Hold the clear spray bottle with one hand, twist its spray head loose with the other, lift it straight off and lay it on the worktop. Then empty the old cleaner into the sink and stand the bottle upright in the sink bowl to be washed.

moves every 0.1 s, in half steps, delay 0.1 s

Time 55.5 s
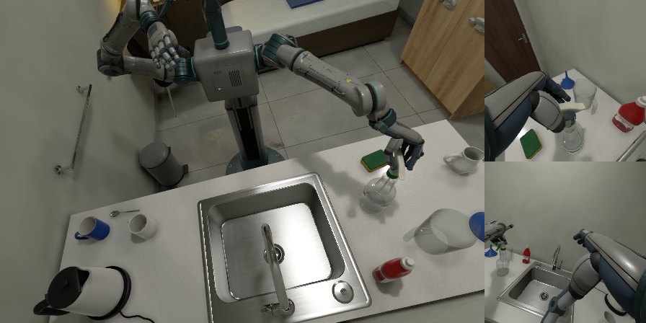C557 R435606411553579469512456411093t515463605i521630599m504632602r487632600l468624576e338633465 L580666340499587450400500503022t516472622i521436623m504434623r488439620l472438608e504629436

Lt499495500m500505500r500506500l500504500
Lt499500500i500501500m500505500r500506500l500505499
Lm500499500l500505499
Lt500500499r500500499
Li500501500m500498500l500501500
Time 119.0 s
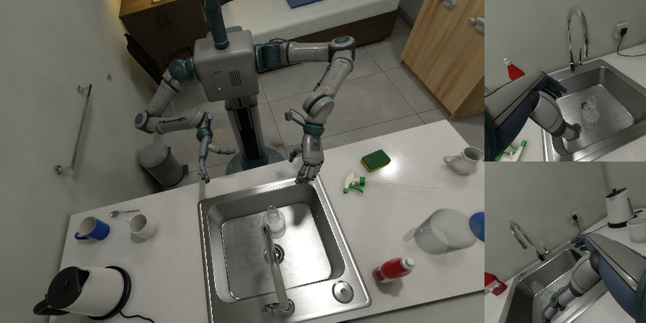C557 R443691369573538443443489419093t515472612i521621608m504623612r487623608l470617586e345703445 L510686357454588491481500598072t514496622i521409622m504409623r487408620l472409603e564658465

L516478517
L505492506
hold
hold
hold
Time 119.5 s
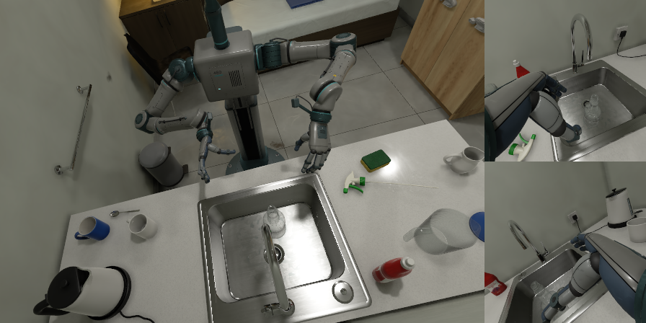C557 R443691368573538443443489419093t515472612i521621608m504623612r487623608l470617586e345703445 L514681362454588491481500598075t514498622i521408622m503408623r487407620l472407603e566659469

hold
hold
hold
hold
hold
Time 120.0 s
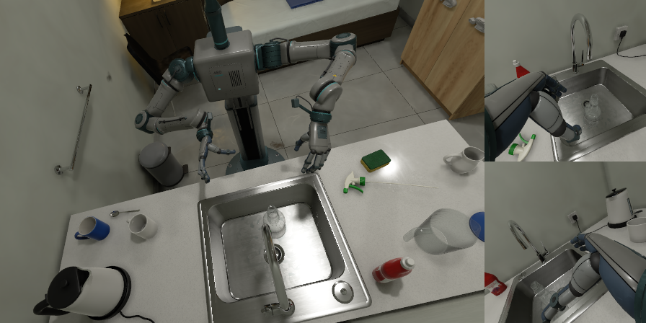C557 R443691368573538443443489419093t515472612i521621608m504623612r487623608l470617586e345703445 L514681362454588491481500598075t514498622i521408622m503408623r487407620l472407603e566659469

hold
hold
hold
hold
hold
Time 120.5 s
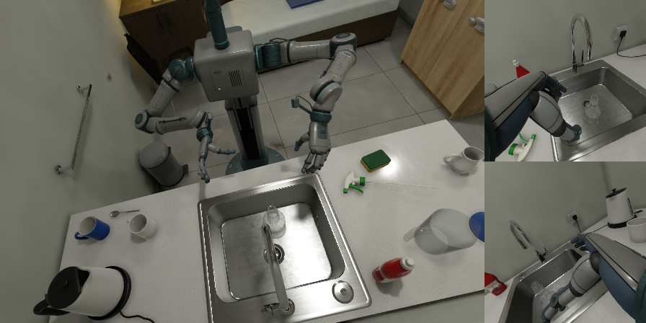C557 R443691369573538443443489419093t515472612i521621608m504623612r487623608l470617586e345703445 L514681362454588491481500598075t514498622i521408622m503408623r487407620l472407603e566659469

hold
hold
hold
hold
hold
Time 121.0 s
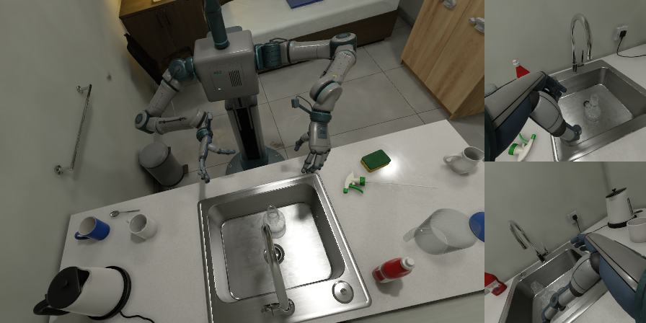C557 R443691369573538443443489419093t515472612i521621608m504623612r487623608l470617586e345703445 L514681362454588491481500598075t514498622i521408622m503408623r487407620l472407603e566659469

done
